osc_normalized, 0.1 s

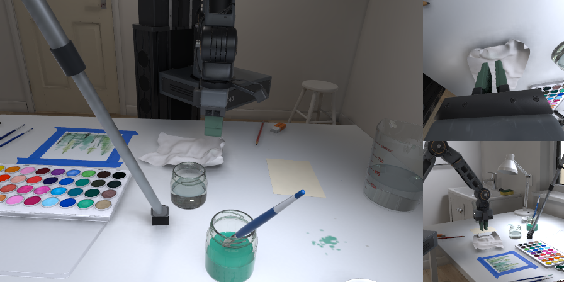R 335 -303 75, 0 0 -100, 59 -81 0, 12. Camera 759 -800 358, -59 68 -43, 74 67 5

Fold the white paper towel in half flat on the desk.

[0.001, -0.007, -0.006, 0.014, 0.001, -0.069, 0.75]
